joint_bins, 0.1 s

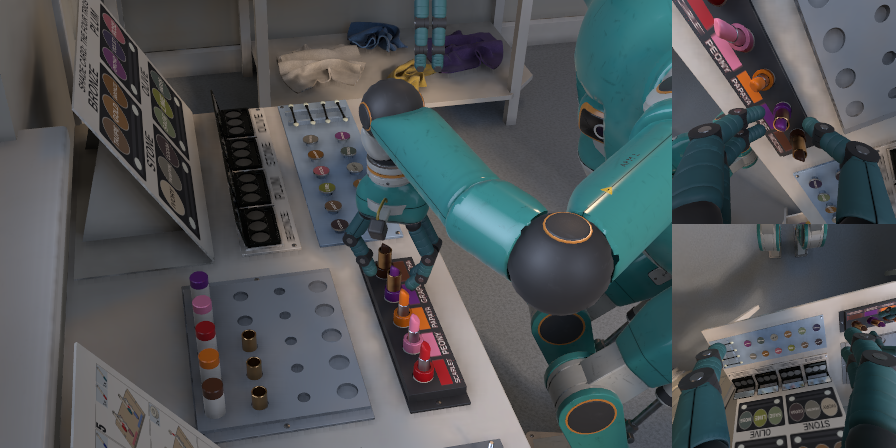R joints 137 55 -65 114 117 -100 4, 385 -49 255, 0 0 -100, 0 100 0, 126, tips 0 -75 146, 12 74 147, -12 74 147. L joints 93 77 -56 123 -88 93 48, 437 222 58, -4 1 -100, 94 -33 -4, 41, tips 0 30 146, 12 -29 147, -12 -28 147. Torso joints 316. Camera 518 1133 816, -1 -80 -60, -100 1 0

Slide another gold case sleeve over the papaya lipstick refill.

128 128 128 128 128 128 128 255 128 128 128 128 128 128 128 128 128 132 129 131 128 133 132 128 83 128 128 128 128 128 128 128 128 128 128
